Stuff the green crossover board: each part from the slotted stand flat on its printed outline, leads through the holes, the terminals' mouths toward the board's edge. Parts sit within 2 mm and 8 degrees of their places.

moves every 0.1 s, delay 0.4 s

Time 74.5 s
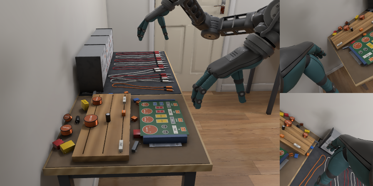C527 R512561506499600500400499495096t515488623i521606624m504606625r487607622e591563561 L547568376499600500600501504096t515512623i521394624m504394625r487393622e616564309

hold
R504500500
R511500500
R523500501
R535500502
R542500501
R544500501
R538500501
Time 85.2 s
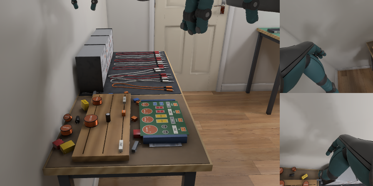C527 R449523459493599492409496541034t515514624i515580625m506543574r490540566e501511533 L529513335499600500590501544096t515512623i521394624m504394625r487393622e618509301

R486516507498521501500e492483497
R488520506498519501500e494489496
R490529505498515501500e498501495
R494537503499510500500e501511496
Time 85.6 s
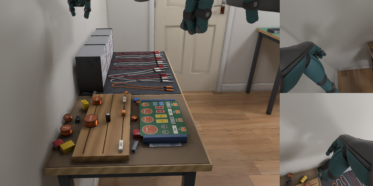C527 R443529461490599491424498565034t515513624i515580625m506543574r490540566e499510530 L529513335499600499590501544096t515512623i521394624m504394625r487393622e618509302

R498539501499505500500e504513499
R499538500e505512501
R500538500e505511501
R500539500e505511501
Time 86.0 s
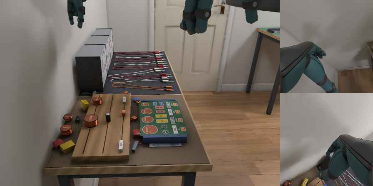C527 R439540463487599492440499580034t515513624i515580625m506543574r490540566e498509528 L529513335499600499590501544096t515512623i521394624m504394625r487393622e618509302

R501538500
R501538500
R500538500
R500538500
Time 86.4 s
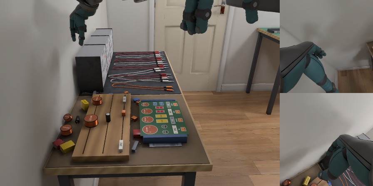C527 R438556463487599491441500581034t515513624i515580625m506543574r490540566e500514528 L529513335499600500590501544096t515512623i521394624m504394625r487393622e618509301

R500538501
R501538500
R500538500e503510495
R500538500
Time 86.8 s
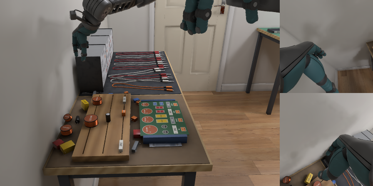C527 R438571463487599491441500581034t515513624i515580625m506543574r490540566e502519528 L529513335499600500590501544096t515512623i521394624m504394625r487393622e618509302

R500537500
R501538500
R501538500
R500538501
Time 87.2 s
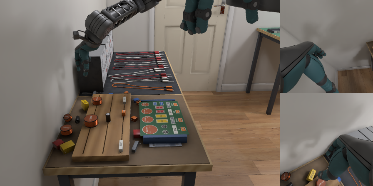C527 R438587463487599491441500581034t515513624i515580625m506543574r490540566e503523525 L529513335499600499590501544096t515512623i521394624m504394625r487393622e618509302

R500537501
R500533501
R500525500
R500515500
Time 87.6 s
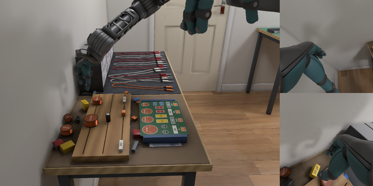C527 R439602463487599491441500581034t515513624i515580625m506543574r490540566e505529522 L529513335499600499590501544096t515512623i521394624m504394625r487393622e618509302

hold
hold
hold
hold
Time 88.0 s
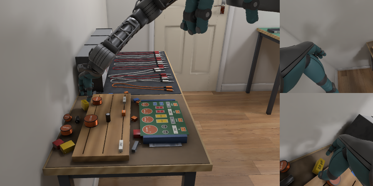C527 R439613463487599491441500581034t515513624i515580625m506543574r490540566e507533518 L529513335499600499590501544096t515512623i521394624m504394625r487393622e618509302

hold
R498503497500500499500
R496507495500500497500
R497509495
R499509498
R500507500
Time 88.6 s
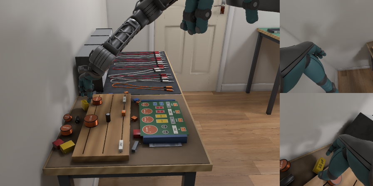C527 R439614463487599491441500581034t515513624i515580625m506543574r490540566e507534518 L529513335499600500590501544096t515512623i521394624m504394625r487393622e618509301

hold
hold
Rt500505500i500495500
hold
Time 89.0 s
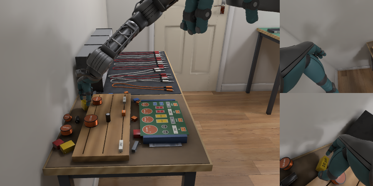C527 R438617461490599491442501581034t515513624i515580625m506543574r490540566e506535515 L529513335499600500590501544096t515512623i521394624m504394625r487393622e618509302

Rt500505500i500495500
Rt500504500i500496500
Rt500504500i500496500
Rt501500500i500499500
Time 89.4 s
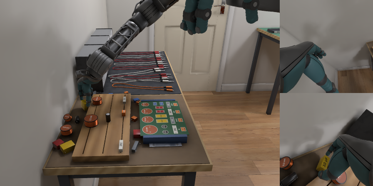C527 R438617461490599491441501581029t515516624i515577625m506543574r490540566e506535515 L529513335499600500590501544096t515512623i521394624m504394625r487393622e618509302

Rt500504499i500495499m500500499r500500499
Rt501510498i501490498m500500497r500500497
R500499500t501514497i502486497
R500494500m500500497r500500497
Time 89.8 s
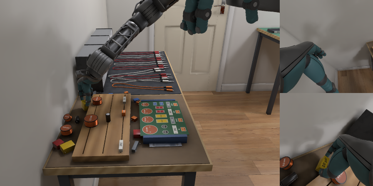C527 R438617461490599491441501581024t515520624i515574625m506543574r490540566e506535515 L529513335499600500590501544096t515512623i521394624m504394625r488393622e618509302

R500488500t501514498m500500497r500500497
R500486500t501513498i501487498m500500497
R500488501m500500497r500500497
R500493501m500500497r500501497
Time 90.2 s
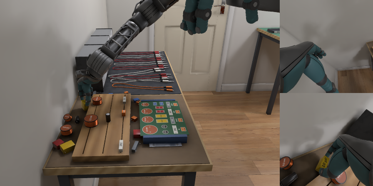C527 R438616461490599491441501581022t515521624i516572625m506544571r490540563e506535515 L529513335499600500590501544096t515512623i521394624m504394625r487393622e618509302

hold
Rm500500497r500501498
hold
Rm500501498r500501498
